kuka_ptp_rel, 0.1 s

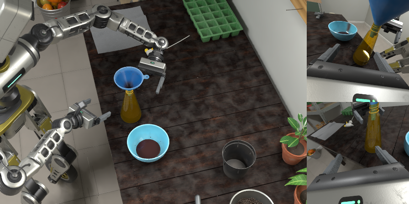R joints 69 17 -99 110 -153 22 -138, 330 184 117, 12 91 -40, 99 -13 1, 100. L joints 55 72 -73 64 -19 83 -107, 445 371 129, 18 -93 -32, -98 -19 1, 104. Torso joints 417. Camera 1106 -677 1638, -31 52 -79, 86 51 0

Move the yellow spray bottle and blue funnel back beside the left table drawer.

L: PTP_REL {A1 -1.51, A2 0.57, A3 -0.01, A4 0.21, A5 1.31, A6 1.10, A7 -1.88}
